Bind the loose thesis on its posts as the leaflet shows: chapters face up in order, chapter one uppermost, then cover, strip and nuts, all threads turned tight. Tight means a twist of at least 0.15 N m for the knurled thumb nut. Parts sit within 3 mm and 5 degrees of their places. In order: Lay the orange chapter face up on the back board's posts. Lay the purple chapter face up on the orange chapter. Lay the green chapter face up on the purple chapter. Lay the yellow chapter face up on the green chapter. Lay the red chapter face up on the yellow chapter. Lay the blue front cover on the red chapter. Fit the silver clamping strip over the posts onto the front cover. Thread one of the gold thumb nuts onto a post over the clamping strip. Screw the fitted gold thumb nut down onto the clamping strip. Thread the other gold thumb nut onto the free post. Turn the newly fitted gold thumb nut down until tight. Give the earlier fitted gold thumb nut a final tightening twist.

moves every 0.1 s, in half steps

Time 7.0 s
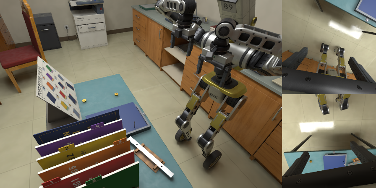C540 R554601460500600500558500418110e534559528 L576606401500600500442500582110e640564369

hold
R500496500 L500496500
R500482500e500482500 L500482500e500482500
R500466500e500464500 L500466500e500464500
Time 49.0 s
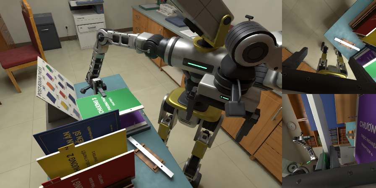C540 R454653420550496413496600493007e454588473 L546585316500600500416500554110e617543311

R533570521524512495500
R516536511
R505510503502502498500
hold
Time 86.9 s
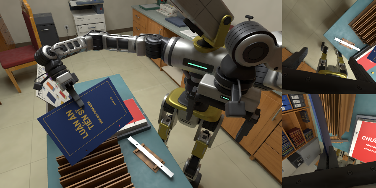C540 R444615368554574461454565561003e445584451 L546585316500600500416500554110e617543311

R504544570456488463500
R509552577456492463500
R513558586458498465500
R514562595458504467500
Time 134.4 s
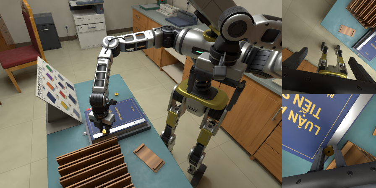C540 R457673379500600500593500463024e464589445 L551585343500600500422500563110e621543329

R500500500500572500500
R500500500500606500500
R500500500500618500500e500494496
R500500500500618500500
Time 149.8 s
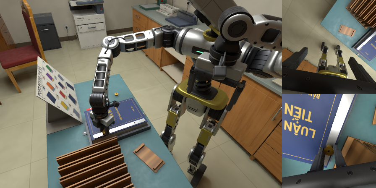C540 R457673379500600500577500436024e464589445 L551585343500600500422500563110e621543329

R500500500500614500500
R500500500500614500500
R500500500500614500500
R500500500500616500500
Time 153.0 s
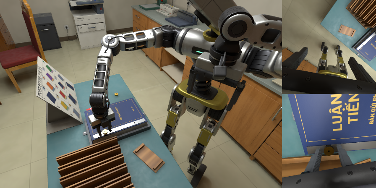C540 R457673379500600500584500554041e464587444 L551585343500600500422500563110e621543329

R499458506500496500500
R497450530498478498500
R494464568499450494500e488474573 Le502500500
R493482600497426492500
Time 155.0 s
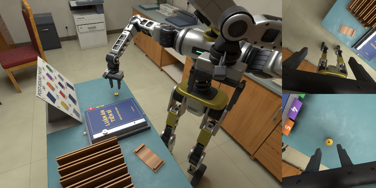C540 R459674472500600500404500526041e495585525 L552585343500600500422500563110e621543329

hold
R500524500
R500546500
R500554498
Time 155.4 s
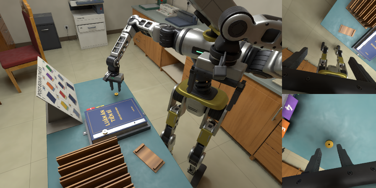C540 R459680472500600500404500527041e492585523 L551585343500600500422500563110e621543329

R498550498e462494471
R500544500e464490471
R500534500e472492478
R500518500
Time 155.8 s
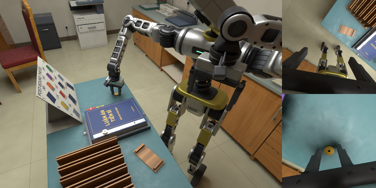C540 R459689472500600500404500527041e485584517 L551585343500600500422500563110e621543329

hold
hold
R500500500500500500460
R500500500500500500460
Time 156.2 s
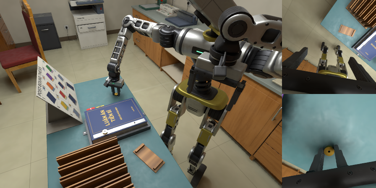C540 R459689472500600500404500527025e484584516 L552585343500600500422500563110e621543329

R500500500500500500473
hold
R500494500
R500468500500498500500
R501442494500492500500
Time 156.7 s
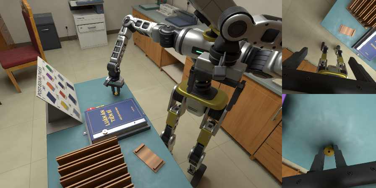C540 R459687472500600500404500526025e486583518 L551585343500600500422500563110e621543329

R508436473500462498500
R515444447500428496500
R520452431500406496500
R522456426500398496500
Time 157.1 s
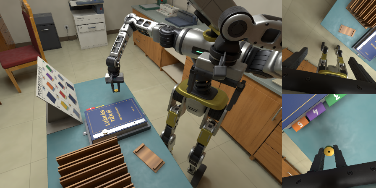C540 R461674462502600501402502480025e486582518 L551585343500600500422500563110e621543329

R525460424498394496500
R525464422496394496500
R525468422496394496500
R527470424496394496500
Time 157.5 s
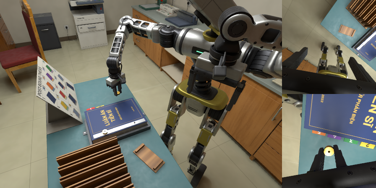C540 R467666445503600501445503416025e479583510 L551585343500600500422500563110e621543329

R529474424496394496500
R529478424496394496500
R531480424494394497500e459502434
R533484425494394497500e464498429
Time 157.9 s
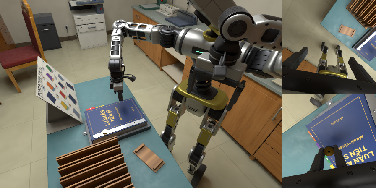C540 R473661429505600502522501402025e470585497 L551585343500600500422500563110e621543329

R535488425494392497500e466498423
R537494425494394497500e471500419
R539498425494394499500
R542504427494394501500
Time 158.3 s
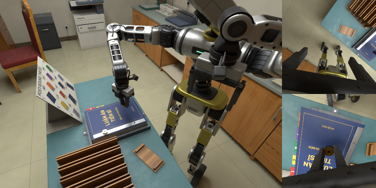C540 R481659413505600502585497448025e464585480 L551585343500600500422500563110e621543329

R544514430494398501500
R546522434494404503500
R543526445496420504500
R536526459498440504500
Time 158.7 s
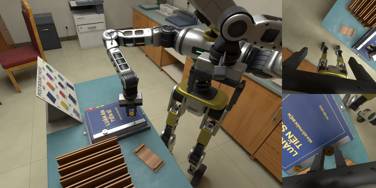C540 R490663399501600501599499516025e462588462 L551585343500600500422500563110e621543329

R520516478498466502500e501500466
hold
hold
hold
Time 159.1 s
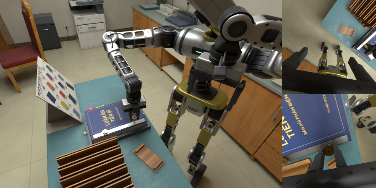C540 R493665396500600500595500530025e462588457 L551585343500600500422500563110e621543329

R500510500
R500518500
R500518500
R500514500
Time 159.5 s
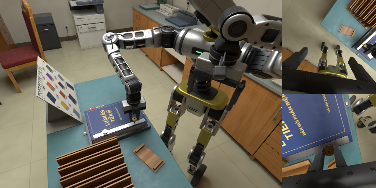C540 R493668396501600500595500530025e462589457 L551585343500600500422500563110e621543329

R500512500
R500510500
R500508500
R500506500
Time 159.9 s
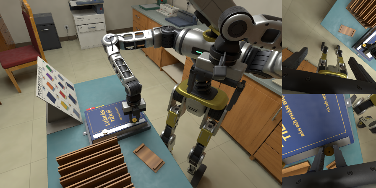C540 R493670396500600500595500530025e462590456 L551585343500600500422500563110e621543329

R500506500
R500506502
R500508500
R500508500
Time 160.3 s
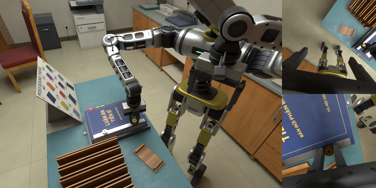C540 R493672396501600500595500530025e462591456 L551585343500600500422500563110e621543329

hold
R500504500
hold
hold
R500504500500550500500
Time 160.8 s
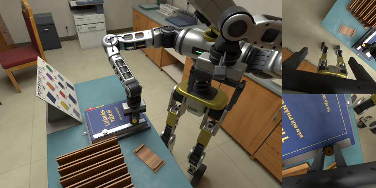C540 R493672396500600500597500526025e462591456 L552585343500600500422500563110e621543329

R500504500500600500500
R500504500500618500500
R500504500500620500500
R500504500500622500500
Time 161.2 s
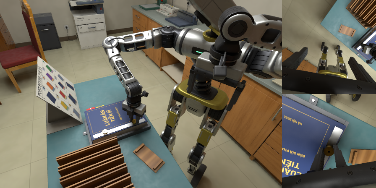C540 R493672396500600499582499443025e463594458 L552585343500600500422500563110e621543329

R500504500502622500500e502510500
R498502500502622500500
R498502500500622500500
R498502500500622502500
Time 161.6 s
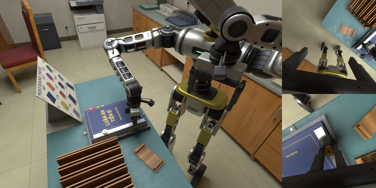C540 R493672396500600500518500402025e463597459 L552585343500600500422500563110e621543329

R498502500502622500500
R498502500500620500500
R498502500500620500500e502508504
R498502500500622502500
